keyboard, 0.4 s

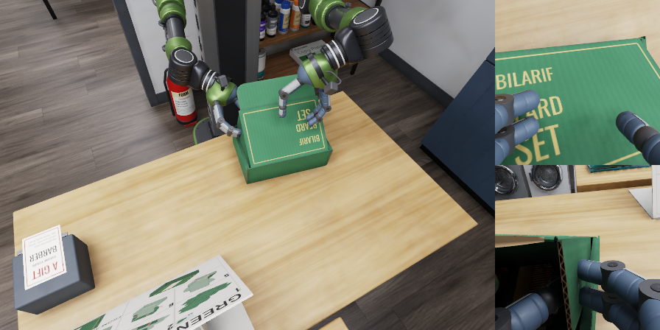R -14 575 509, 42 38 -82, -89 0 -45, 0, tips 0 -8 143, 12 7 144, -12 6 144. L 131 517 510, -29 92 -26, -95 -30 -3, 60, tips 0 39 145, 12 -37 146, -12 -38 146. Base. Camera 1517, 1 82 57, 100 -1 0

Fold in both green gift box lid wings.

R> w2 q3 thumb 0 -24 15 index 0 28 15 middle 0 14 6 L> f1 w1 q1
